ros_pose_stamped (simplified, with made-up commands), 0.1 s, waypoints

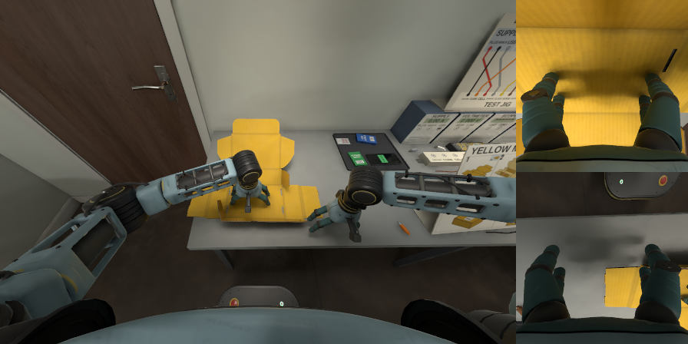R 336 -240 813, -1 0 -100, 1 100 0, 112, tips 18 -66 131, 19 66 131, -19 66 131, -19 -66 131. L 445 29 786, 13 0 -99, 1 100 0, 112, tips 18 67 131, 19 -67 130, -19 -67 131, -19 66 131. Base. Head 0 52. Camera 125 -2 1354, 62 0 -79, 0 -100 0
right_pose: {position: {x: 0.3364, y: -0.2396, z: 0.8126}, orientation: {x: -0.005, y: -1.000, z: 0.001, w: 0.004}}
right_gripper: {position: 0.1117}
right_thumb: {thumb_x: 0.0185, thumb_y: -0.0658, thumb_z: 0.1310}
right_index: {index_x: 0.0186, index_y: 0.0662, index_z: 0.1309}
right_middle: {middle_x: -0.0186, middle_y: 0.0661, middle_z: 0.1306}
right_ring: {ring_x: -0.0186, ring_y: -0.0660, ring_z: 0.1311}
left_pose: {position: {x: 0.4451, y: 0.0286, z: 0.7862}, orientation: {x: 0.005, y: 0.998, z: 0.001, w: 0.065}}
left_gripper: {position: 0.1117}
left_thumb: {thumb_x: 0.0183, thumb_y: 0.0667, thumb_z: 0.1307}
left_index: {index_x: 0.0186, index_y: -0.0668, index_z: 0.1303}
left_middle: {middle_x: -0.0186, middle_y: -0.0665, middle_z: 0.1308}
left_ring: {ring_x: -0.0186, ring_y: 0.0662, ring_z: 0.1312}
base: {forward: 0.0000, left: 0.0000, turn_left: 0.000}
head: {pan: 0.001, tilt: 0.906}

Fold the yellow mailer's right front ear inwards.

right_pose: {position: {x: 0.3364, y: -0.2096, z: 0.8126}, orientation: {x: -0.005, y: -1.000, z: 0.003, w: 0.010}}
right_thumb: {thumb_x: 0.0186, thumb_y: -0.0649, thumb_z: 0.1316}
right_index: {index_x: 0.0186, index_y: 0.0664, index_z: 0.1312}
right_middle: {middle_x: -0.0186, middle_y: 0.0673, middle_z: 0.1309}
right_ring: {ring_x: -0.0186, ring_y: -0.0657, ring_z: 0.1312}
left_pose: {position: {x: 0.4451, y: 0.0306, z: 0.7762}, orientation: {x: 0.006, y: 0.997, z: -0.002, w: 0.071}}
left_gripper: {position: 0.1025}
left_thumb: {thumb_x: 0.0189, thumb_y: 0.0591, thumb_z: 0.1335}
left_index: {index_x: 0.0186, index_y: -0.0578, index_z: 0.1343}
left_middle: {middle_x: -0.0186, middle_y: -0.0662, middle_z: 0.1311}
left_ring: {ring_x: -0.0186, ring_y: 0.0664, ring_z: 0.1312}
base: {forward: 0.0003, left: 0.0008, turn_left: 0.001}
head: {pan: 0.017, tilt: 0.906}
